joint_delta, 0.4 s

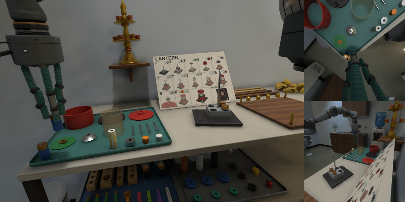R joints -39 31 56 50 -26 81 33, 702 157 146, 11 -3 -99, -73 -68 -6, 30. Torso joints 741. Base. Camera 254 328 286, 55 -78 -30, -83 -55 -7

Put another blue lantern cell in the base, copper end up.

R476581427572501518579492 B500500500
